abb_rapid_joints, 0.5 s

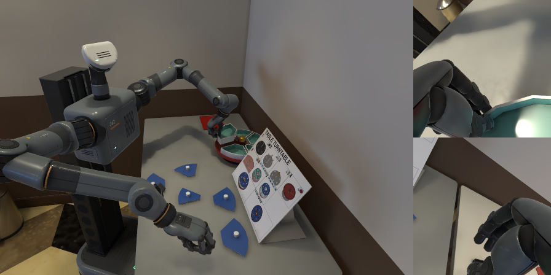R joints 110 105 -123 116 74 -28 37, 600 -395 203, 16 2 -99, 98 12 16, 26, tips 16 25 123, 25 68 124, 6 68 124, -13 40 67. L joints 85 91 -91 112 115 -92 -130, 456 374 123, 22 13 -97, 94 22 25, 0, tips 17 -38 123, 24 -53 125, 6 -52 124, -13 -42 57. Torso joints 567. Base. Camera 752 -849 841, -24 83 -51, 96 29 2
T_ROB_R: MoveAbsJ [110.3,104.6,-122.9,116.0,74.1,-28.3,36.7], vmax, fine, tool0;
T_ROB_R: g_MoveTo 26.0;
T_ROB_R: Set_thumb [16.3,25.4,123.4];
T_ROB_R: Set_index [25.4,68.0,124.3];
T_ROB_R: Set_middle [5.6,67.8,124.2];
T_ROB_R: Set_ring [-13.1,40.4,66.8];
T_ROB_L: MoveAbsJ [85.2,90.7,-91.4,112.3,115.0,-92.0,-130.3], vmax, fine, tool0;
T_ROB_L: g_MoveTo 0.0;
T_ROB_L: Set_thumb [16.9,-38.0,123.2];
T_ROB_L: Set_index [24.0,-52.9,125.1];
T_ROB_L: Set_middle [5.6,-52.3,124.1];
T_ROB_L: Set_ring [-13.5,-41.9,57.1];
Set_torso [566.7];
Set_base [0.0,0.0,0.0];

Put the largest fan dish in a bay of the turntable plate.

T_ROB_R: MoveAbsJ [110.2,104.7,-122.9,116.0,73.9,-28.1,36.8], vmax, fine, tool0;
T_ROB_R: g_MoveTo 26.1;
T_ROB_R: Set_thumb [16.4,25.2,123.0];
T_ROB_R: Set_index [25.8,67.9,124.3];
T_ROB_R: Set_ring [-13.1,40.4,66.9];
T_ROB_L: MoveAbsJ [82.8,87.3,-94.9,111.1,112.5,-87.8,-130.0], vmax, fine, tool0;
T_ROB_L: g_MoveTo 0.3;
T_ROB_L: Set_thumb [21.9,-72.9,104.0];
T_ROB_L: Set_index [22.0,-31.8,114.8];
T_ROB_L: Set_middle [5.6,-35.9,114.1];
T_ROB_L: Set_ring [-13.2,-41.2,57.5];
Set_torso [567.8];
